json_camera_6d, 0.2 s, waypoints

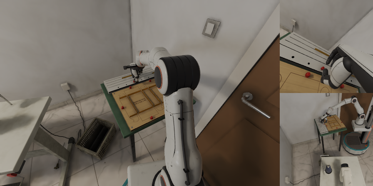R -43 -112 960, -1 70 71, -31 -68 67, 9, tips 24 45 155, 25 89 156, 9 61 105, -14 57 94, -30 56 84. Base. Head -8 45. Camera 1459, 0 -71 -71
{"arm": {"position": [-0.043, -0.112, 0.960], "rotation": [-0.950, 0.217, -0.223, -0.312, -0.676, 0.668], "gripper": 0.009, "thumb": [0.024, 0.045, 0.155], "index": [0.025, 0.089, 0.156], "middle": [0.009, 0.061, 0.105], "ring": [-0.014, 0.057, 0.094], "little": [-0.030, 0.056, 0.084]}, "base": [0.000, 0.000, 0.000], "head": [-0.141, 0.786]}

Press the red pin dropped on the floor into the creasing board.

{"arm": {"position": [-0.044, -0.105, 0.965], "rotation": [-0.950, 0.217, -0.224, -0.311, -0.676, 0.668], "gripper": 0.007, "thumb": [0.024, 0.047, 0.154], "index": [0.025, 0.088, 0.156], "middle": [0.009, 0.062, 0.105], "ring": [-0.014, 0.057, 0.093], "little": [-0.030, 0.056, 0.084]}, "base": [0.000, 0.000, 0.000], "head": [-0.143, 0.786]}
